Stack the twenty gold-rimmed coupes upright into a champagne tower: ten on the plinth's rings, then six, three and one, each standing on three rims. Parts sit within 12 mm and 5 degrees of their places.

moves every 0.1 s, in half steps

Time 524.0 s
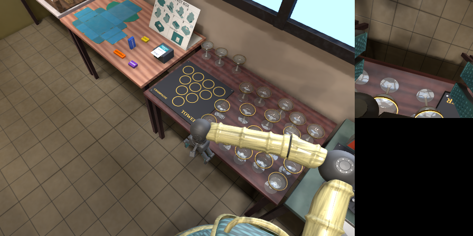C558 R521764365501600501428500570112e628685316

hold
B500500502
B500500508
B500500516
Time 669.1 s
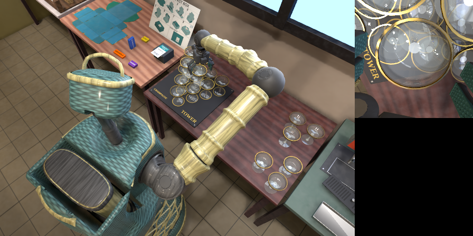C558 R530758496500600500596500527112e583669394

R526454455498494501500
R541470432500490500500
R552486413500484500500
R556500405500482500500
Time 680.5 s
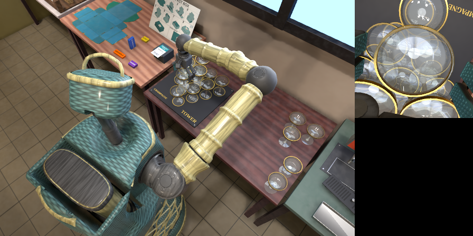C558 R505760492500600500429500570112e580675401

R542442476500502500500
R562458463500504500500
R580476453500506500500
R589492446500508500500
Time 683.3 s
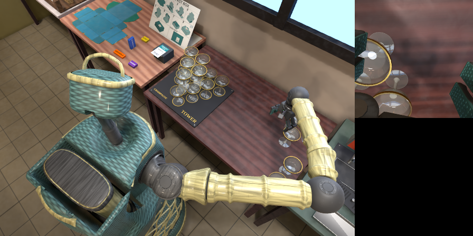C558 R638779415499600500459499591112e617700298

R581526452500508497500
R568526461500506497500e499522478
R550524470
R530518483499502498500
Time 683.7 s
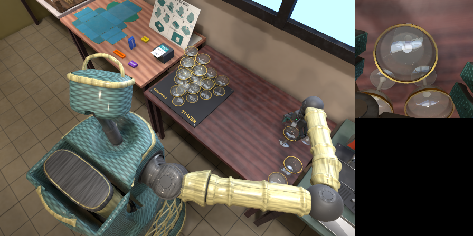C558 R654785406499600500462500593112e617704293

R511506494
R500500500
hold
hold
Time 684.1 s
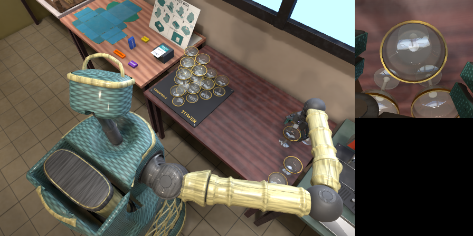C558 R655786405500600500463500593112e617705293

R499514498
R499528498
R499540498
R498542501
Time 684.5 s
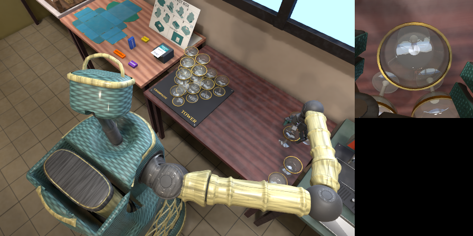C558 R655790405500600500463500593112e617706294

R498534501
R498520501
R499508498
hold
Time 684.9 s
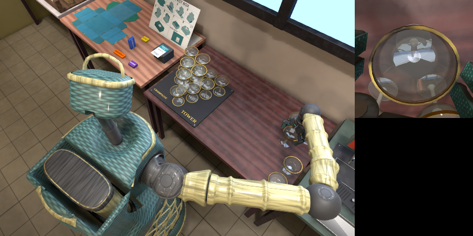C558 R655796405500600500463500593112e618707295

R498498501
R498498501500500500460
R498498501500500500460
R498498501500500500460
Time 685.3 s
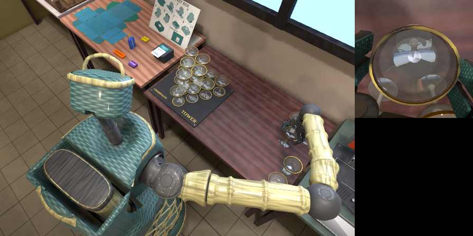C558 R655797405500600500463500593091e618707295

R498500501500500500460
R500498500500500500490
R500486500500500500490
R497470502500500500490
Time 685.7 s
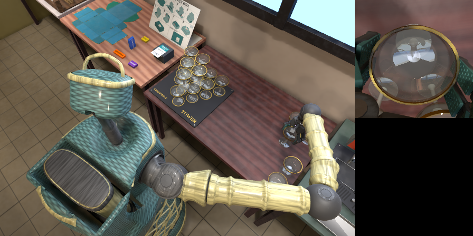C558 R656796405500600500463500593090e618707295

R487448510
R476436521500502500500
R457434542500506500500
R438440561500510500500
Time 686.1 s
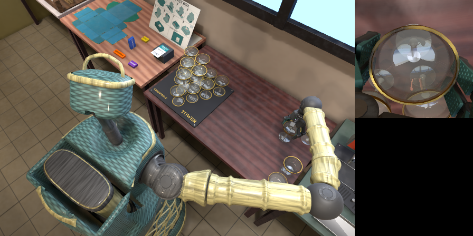C558 R652785408500600500464500593090e617703296

R427448572500512500500
R424456575498514501500e504476559
R422464576498514501500
R422468576500514500500
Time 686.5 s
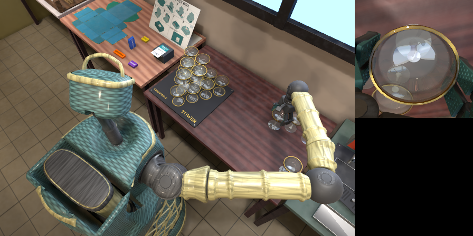C558 R637775423500600499473501596090e618697308

R422470579500514500500
R420472577501514502500
R420474577501514502500
R422474576500514500500
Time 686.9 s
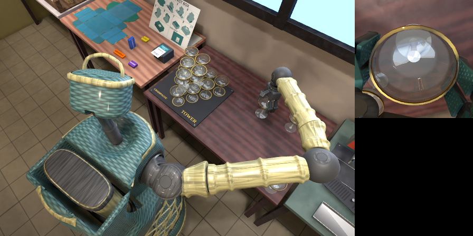C558 R620770439500600500484500599090e617690323

R420472577500514500500
R420472577500514500500e486478578
R422472579500512500500
R420474577500512500500
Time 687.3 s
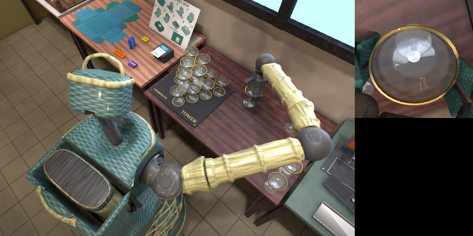C558 R601763458500600499495501600090e613684341

R420476577501514502500
R420474577503514500500
R422474576502514499500
R420474577500514500500
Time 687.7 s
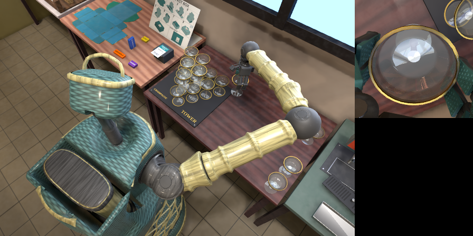C558 R584758474500600500506500600090e607679358

R422476579500514500500
R422480579500514500500
R419482578501514502500
R420488577502514499500
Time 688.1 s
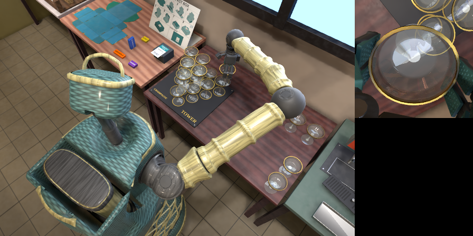C558 R567754491500600499517501599090e597675377

R427498570502512499500
R438508561500510500500
R460516540501506502500
R480520520503504500500
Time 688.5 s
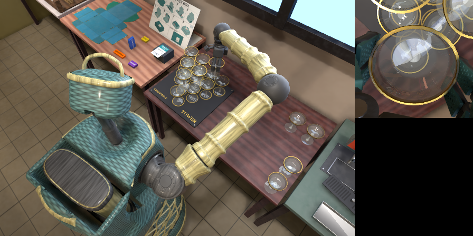C558 R554756504500600499524501597090e588675391

R494514505
R498504501
hold
hold
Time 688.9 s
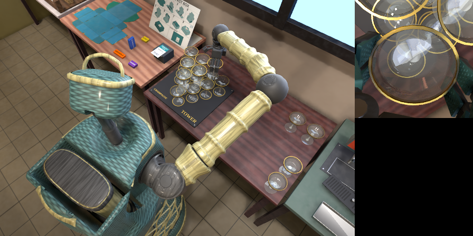C558 R553758505500600500525500597090e588676392

R502506499
R502514496
R500522497
R500524500
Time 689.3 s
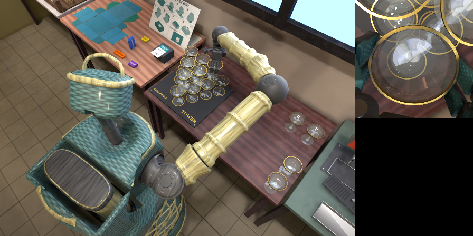C558 R553761505500600500525500597090e588678392

R500522500
R500518500
R499512498
R499506498500500500521
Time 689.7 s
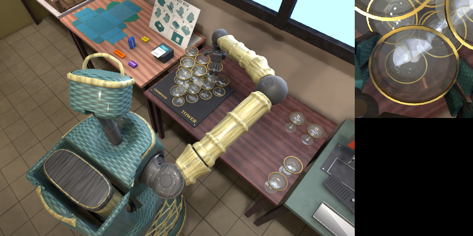C558 R553765505500600500525500597090e589680393

hold
hold
hold
hold
hold
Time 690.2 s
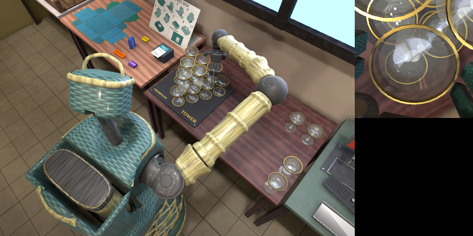C558 R553765505500600500525500597112e589680393

R500486500
R500470500
R506454495
R518448487
